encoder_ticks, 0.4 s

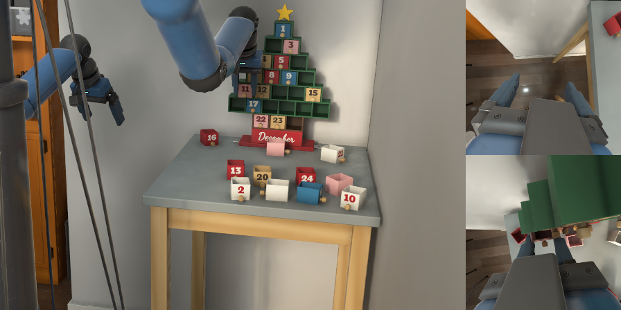R joints -1 41 70 4 -84 -7, 758 -186 935, 46 7 -88, 16 -99 0, 40. L joints -9 5 113 -2 -88 4, 549 149 863, 49 -4 -87, -9 -100 0, 94. Torso joints 635. Base. Camera -852 -652 1259, 91 28 -30, 30 -95 4
2032,2516,2848,2088,1093,1966,40,1946,2099,3339,2027,1043,2090,94,635,0,0,2048

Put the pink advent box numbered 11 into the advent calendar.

2032,2516,2850,2088,1092,1966,54,1946,2099,3339,2028,1043,2090,94,635,0,0,2048
